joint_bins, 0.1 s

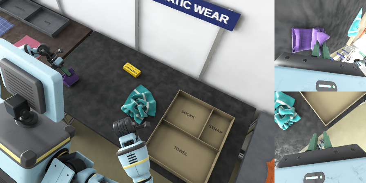R joints 153 85 -87 135 101 -108 76, 361 -389 193, 22 -12 -97, -44 -90 1, 20. L joints 109 63 -77 98 -60 67 28, 529 244 56, 2 -68 -74, 1 -74 68, 8. Torso joints 312. Base. Camera 76 -578 1184, 44 28 -85, 54 -84 0

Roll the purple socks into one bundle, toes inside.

128 128 128 128 128 128 128 46 123 131 129 127 132 124 122 50 128 128 128 128
